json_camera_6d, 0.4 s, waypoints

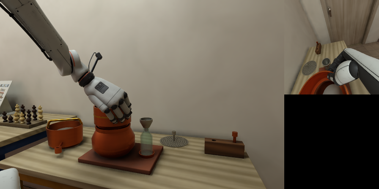R -73 72 725, 31 64 70, 77 27 -58, 0, tips 19 56 176, 29 73 178, 6 77 178, -18 74 173, -39 73 155. Camera 371, -2 -99 -12
{"arm": {"position": [-0.073, 0.072, 0.725], "rotation": [0.564, -0.717, 0.409, 0.767, 0.270, -0.582], "gripper": 0.000, "thumb": [0.019, 0.056, 0.176], "index": [0.029, 0.073, 0.178], "middle": [0.006, 0.077, 0.178], "ring": [-0.018, 0.074, 0.173], "little": [-0.039, 0.073, 0.155]}}

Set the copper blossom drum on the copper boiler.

{"arm": {"position": [-0.072, 0.087, 0.726], "rotation": [0.570, -0.714, 0.405, 0.765, 0.281, -0.580], "gripper": 0.001, "thumb": [0.029, 0.095, 0.159], "index": [0.028, 0.055, 0.170], "middle": [0.006, 0.067, 0.172], "ring": [-0.017, 0.068, 0.170], "little": [-0.039, 0.074, 0.155]}}
